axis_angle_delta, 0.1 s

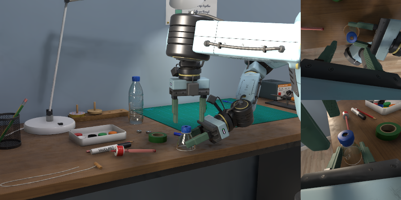R 379 -164 26, 79 49 -37, 53 -85 -1, 45. L 370 -148 104, -1 -1 -100, -90 -43 1, 71. Camera 209 965 382, 24 -95 -20, -97 -25 1

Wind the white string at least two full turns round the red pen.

right position: 0.8 -1.6 1.9; rotation: -0.03 0.00 -1.00 0.8; gripper: 4.0
left position: -2.0 3.5 0.4; rotation: 0.00 -0.01 1.00 12.4; gripper: 9.0
